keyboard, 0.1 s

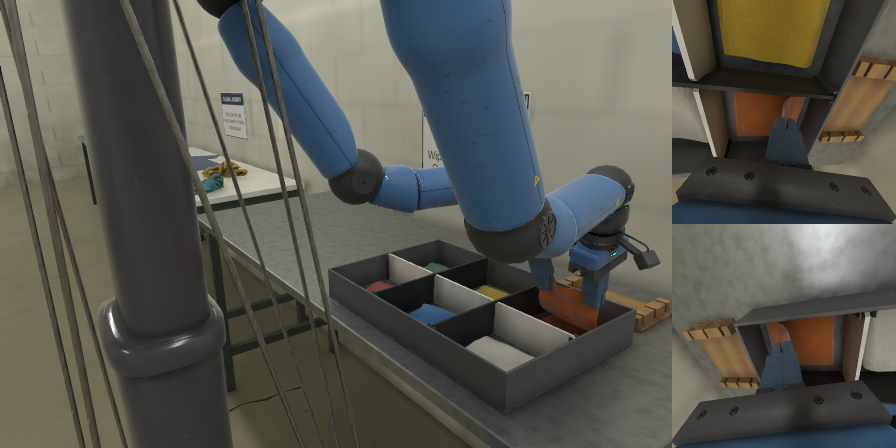R 453 407 813, 12 97 20, -84 21 -50, 3. L 400 410 898, 29 96 -7, 84 -21 51, 3. Base. Camera 512, -1 29 96, 100 5 0

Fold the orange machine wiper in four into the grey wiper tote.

R> a5 f5 s3 x3 L> a5 f5 s3 x2
